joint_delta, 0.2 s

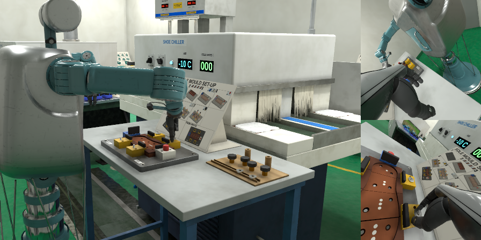R joints 98 55 -104 115 74 -41 16, 480 -160 63, 0 0 -100, 65 76 0, 10, tips 15 29 124, 15 63 125, 7 44 65. L joints 88 90 -77 122 127 -80 -71, 315 321 153, 0 0 -100, 18 98 0, 64, tips 15 -7 124, 21 -87 126, 4 -86 125. Torso joints 292. Base. Camera -230 -1279 442, 54 81 -23, 83 -55 1

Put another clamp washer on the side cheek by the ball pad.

R500500499499500500500501t500499500i500502500m500500500 L500500500500500500500501t500500500i500500500m500500500 B500500500
